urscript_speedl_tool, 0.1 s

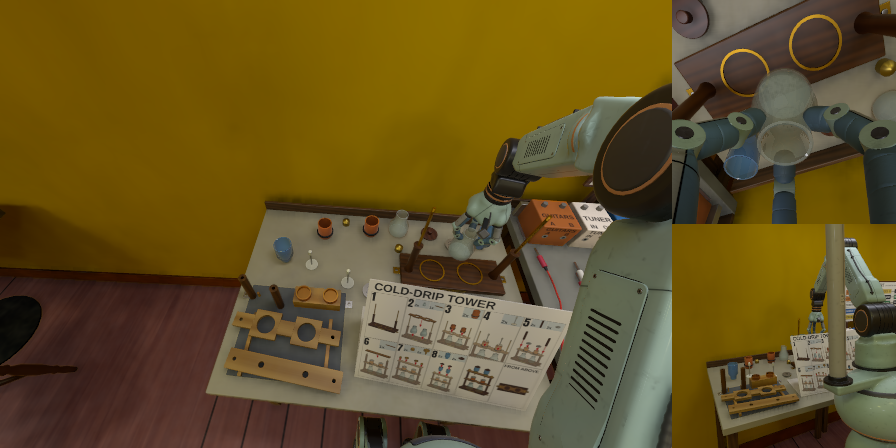R 357 593 425, -1 100 1, -53 -1 85, 33, tips 0 -24 146, 22 12 146, -21 13 146. Base. Head 6 52. Camera 1516, 0 79 61, 100 0 0

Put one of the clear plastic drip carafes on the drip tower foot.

speedl(in_tool([-0.071, -0.133, 0.134, 0.00, 0.00, 0.00]), a=5)
rq_move(222)
set_thumb([0.000, 0.000, 0.000])
set_index([0.000, 0.000, 0.000])
set_middle([0.000, 0.000, 0.000])
set_base([0.000, 0.000, 0.00])
set_head([0.00, 0.00])
